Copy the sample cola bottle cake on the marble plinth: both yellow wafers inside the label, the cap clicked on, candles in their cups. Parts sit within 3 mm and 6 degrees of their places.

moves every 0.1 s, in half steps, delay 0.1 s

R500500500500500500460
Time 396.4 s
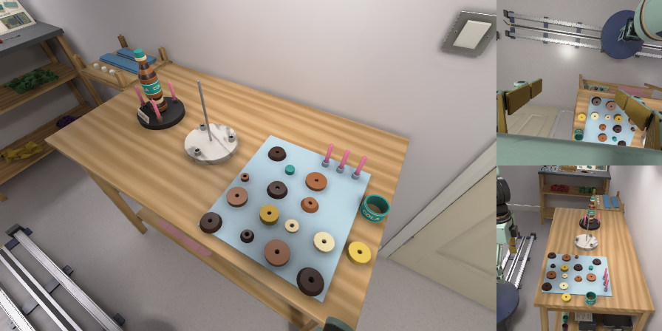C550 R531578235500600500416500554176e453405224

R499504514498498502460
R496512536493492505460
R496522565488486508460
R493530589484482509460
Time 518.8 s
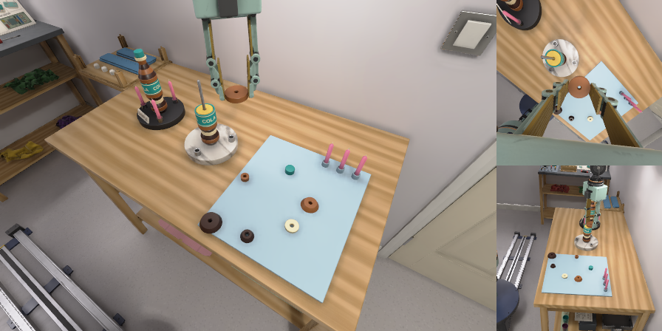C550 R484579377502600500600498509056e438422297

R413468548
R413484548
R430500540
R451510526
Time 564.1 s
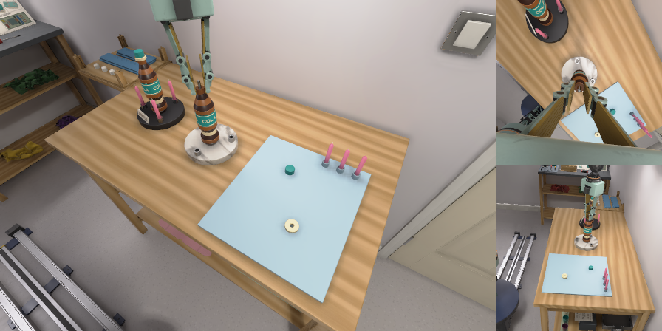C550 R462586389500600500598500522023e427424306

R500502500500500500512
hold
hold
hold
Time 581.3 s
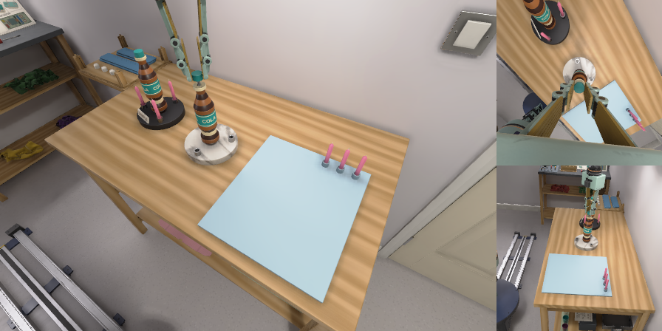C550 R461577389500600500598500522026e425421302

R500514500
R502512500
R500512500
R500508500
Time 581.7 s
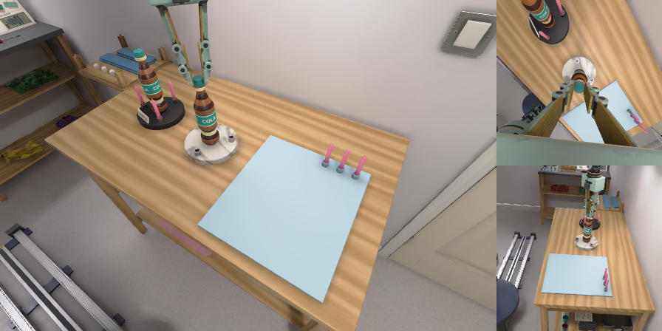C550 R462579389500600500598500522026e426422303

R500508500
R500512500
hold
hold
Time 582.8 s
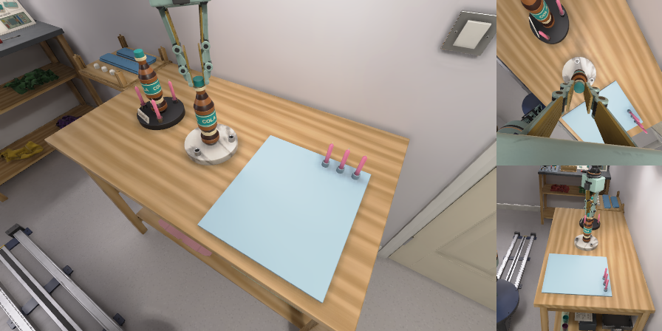C550 R462580389500600500598500522026e426422304

hold
hold
R500500500500500500512
hold
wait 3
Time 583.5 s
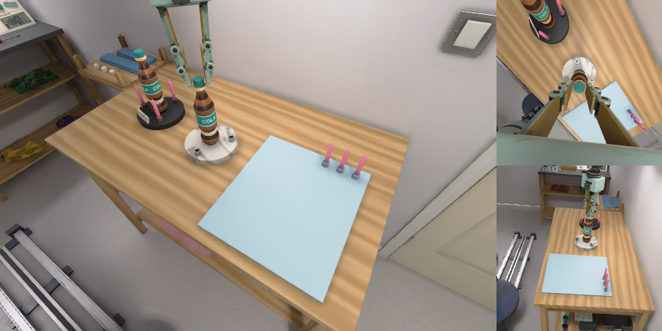C550 R462580389500600500598500522038e426422304

hold
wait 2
R504486480
R511474461
R522472448500498500500
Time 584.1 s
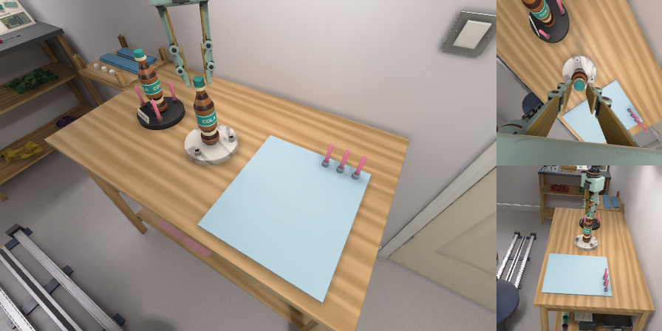C550 R463577385500600500598500522039e425420300

R536484451500496500500
R558504462498492500500
R576520470498488500500
R590534481498484500500
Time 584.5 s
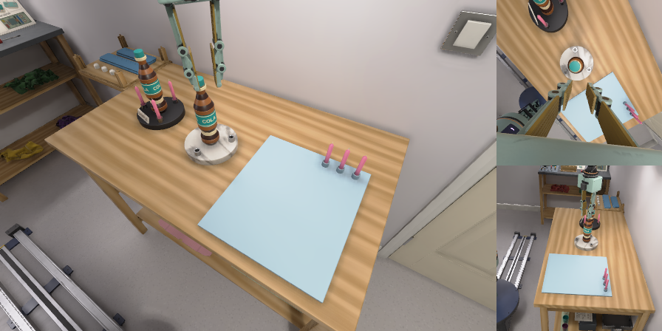C550 R474577377500600501596500527039e431418295

R594538482498484500500
R596540484500484500500
R598542485500484498500
R598540483501482496500
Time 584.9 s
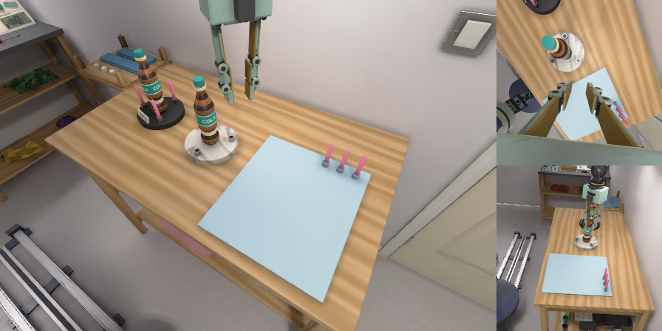C550 R494585373498600500592502539039e444425298

R598538485501482496500
R598540485499484496500
R598540485499484496500
R596540484501484496500
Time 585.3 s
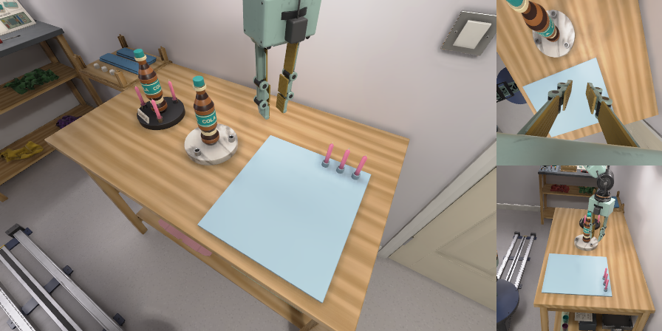C550 R514593370498600499586502550039e458433300

R598540483501484496500
R598542483501484494500
R596540484501484494500
R594538484501484496500
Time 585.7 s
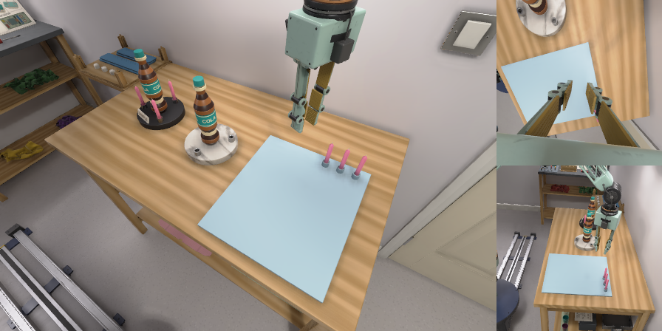C550 R535602366498600499580502560039e472443301

R587536487501484496500
R568530489501488496500
R549518492501492494500
R525510497
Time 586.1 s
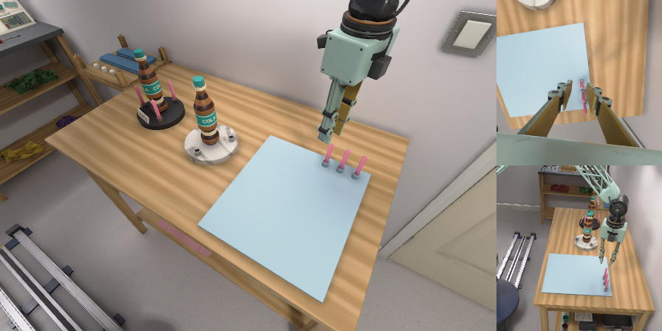C550 R550608363498600500574502567039e482451301

R508502500501498496500
hold
hold
hold
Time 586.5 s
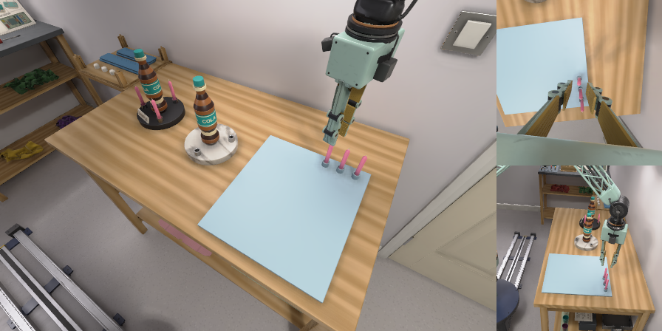C550 R551608363500600500573500568039e482451301

R498520500500500500487
R500542500
R502556500
R502554500
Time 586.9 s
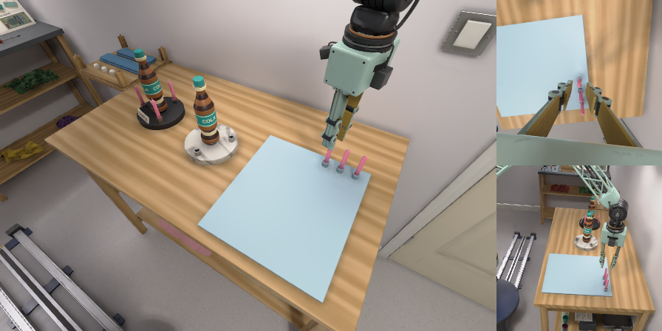C550 R551615363499600500573501568026e484455303

R500542500
R500528500
R500512500
hold
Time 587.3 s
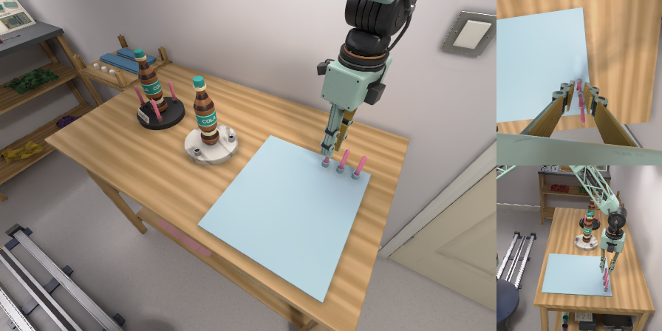C550 R551622363500600500573500568026e486458304

hold
hold
R500500500500500500482
hold
hold
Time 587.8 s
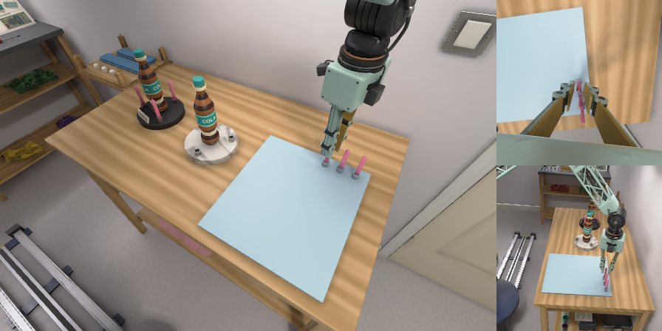C550 R551622363500600500573500568023e486458304

hold
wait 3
R500500500500500500490
hold
hold
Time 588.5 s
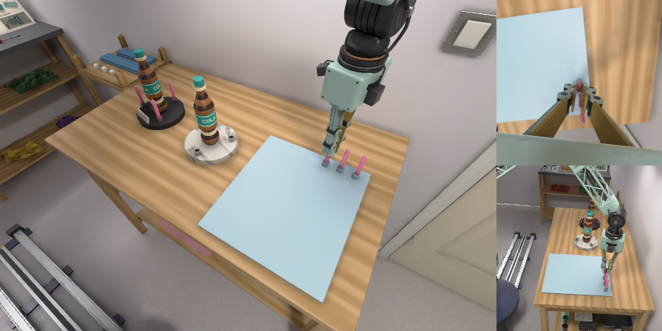C550 R551622363500600500573500568010e486458304

hold
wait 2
R500476500
R500454502
R493436505
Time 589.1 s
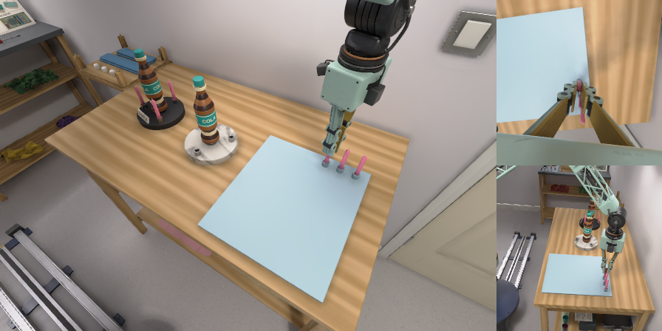C550 R551619363500600500573500568010e485455303

R485442511
R464456525
R444476541
R427490553498498500500
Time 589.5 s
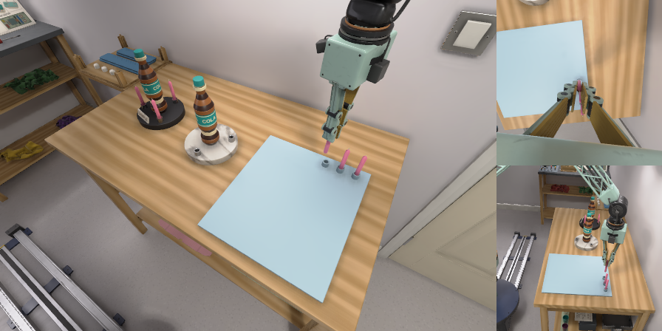C550 R547608366500600501573500568010e480450302

R417494559
R412494562500498500500
R410496562502498502500
R412494562502496502500
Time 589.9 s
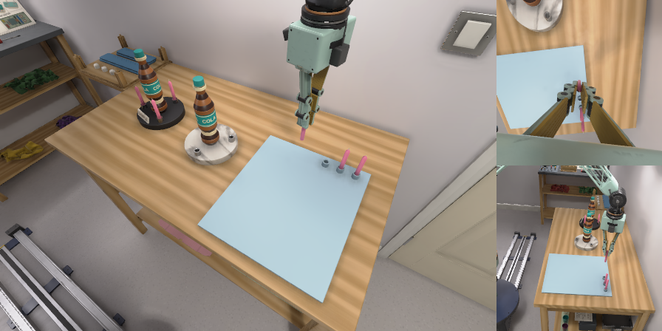C550 R530607378501600499573500569010e469448309

R412494562
R412494562
R412494562502498502500
R412494562
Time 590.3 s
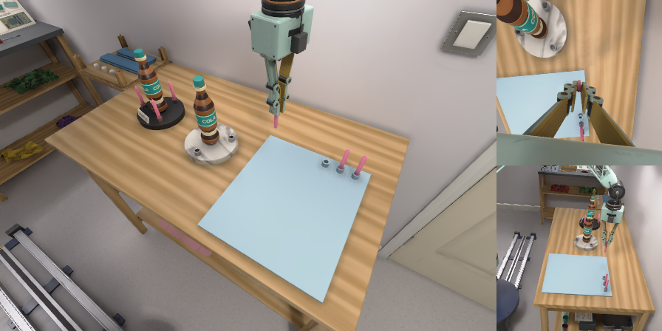C550 R512606391501600499572500570010e458447316

R412494562502498502500
R412494562502498502500
R410494562502496502500
R409496558
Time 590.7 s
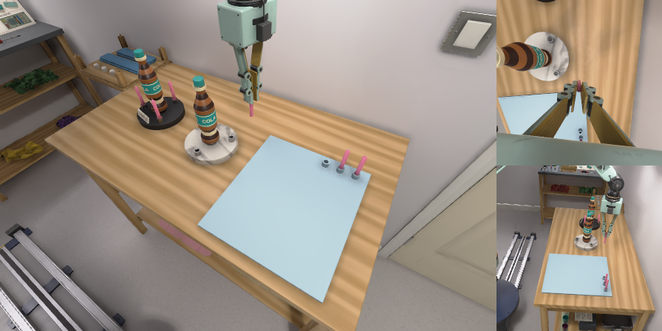C550 R491604406501600499570500571010e445447325

R407494549502498502500
R402494527
R399494502502498502500
R406496473
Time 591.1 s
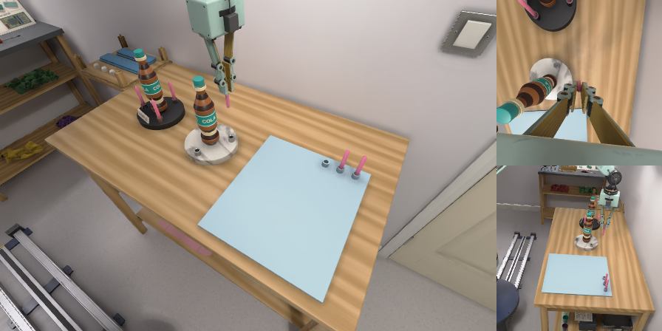C550 R471603415501600499569500572010e433445328

R418500453
R439514450
R462532461
R482546478
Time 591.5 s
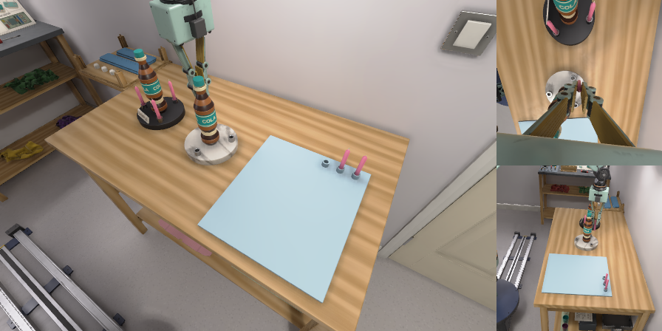C550 R456604407502600501569498573010e426439324

R494544490
R498526498
hold
R500500498
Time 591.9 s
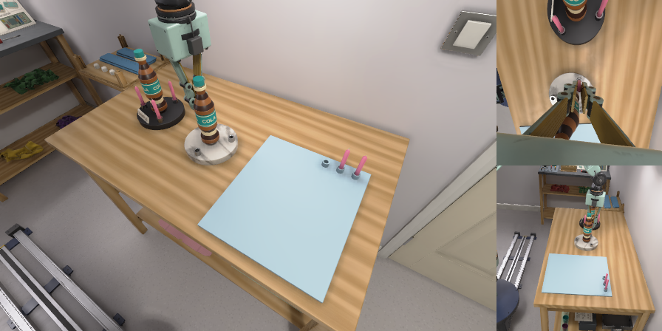C550 R453612404500600500569500573010e427442327

hold
hold
hold
hold
R502504500
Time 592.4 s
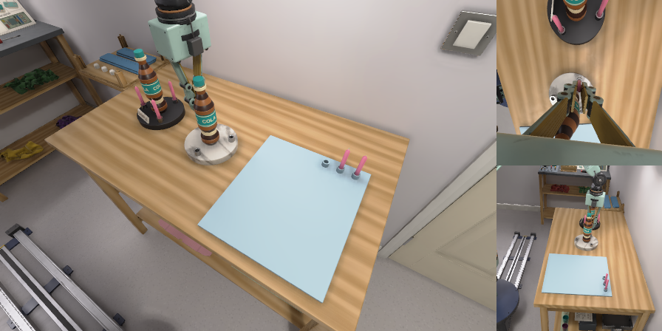C550 R453612404500600500569500573010e427442327

R502508500
R502512500
R500512500
R500512500
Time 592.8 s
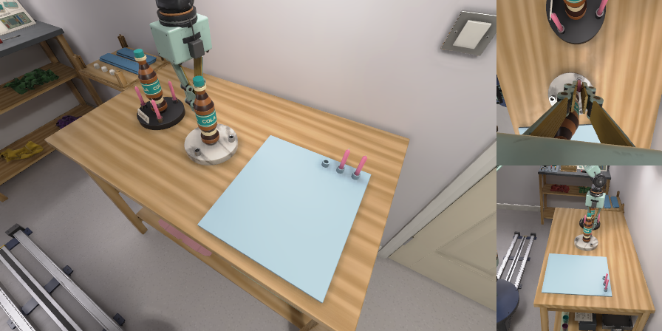C550 R454614404500600500569500573010e428443328

R500510500
R500510500
R500510500
R500512500
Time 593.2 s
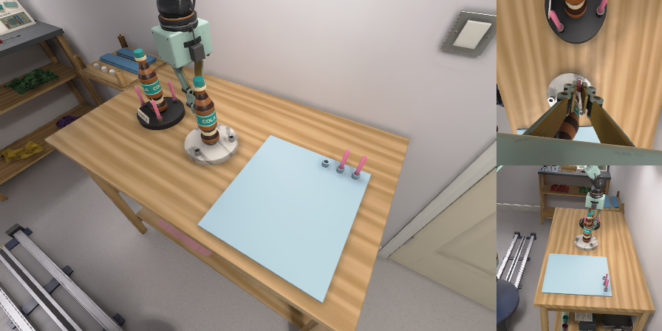C550 R454616404500600500569500573010e428444329

R500510500
R500506500
R500502500
hold
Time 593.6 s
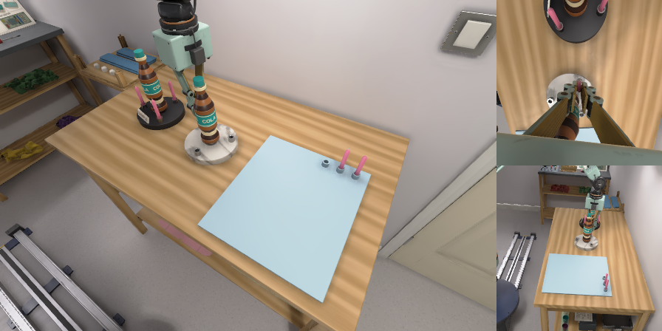C550 R454618404500600500569500573010e428445330

hold
R500500500500500500515
hold
hold
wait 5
